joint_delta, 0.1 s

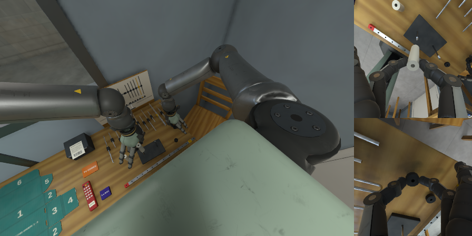R joints 81 40 -118 98 -65 -8 -63, 438 -264 39, -12 -8 -99, -86 -49 14, 20, tips 0 -20 144, 23 78 145, 0 18 146, -23 89 140. L joints 108 3 -116 115 -62 9 -41, 377 -10 214, -3 4 -100, 50 -86 -5, 18, tips 0 19 145, 23 -96 135, 0 -16 147, -23 -96 135. Torso joints 827. Base. Camera 112 -43 760, 43 -32 -84, -59 -81 0

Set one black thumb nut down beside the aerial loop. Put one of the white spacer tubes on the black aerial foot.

R500500500500500500500485t500505498i500500500m500490497r500501500 L500500500500500500500484t500495499i500502502m500509497r500502502 B500500500
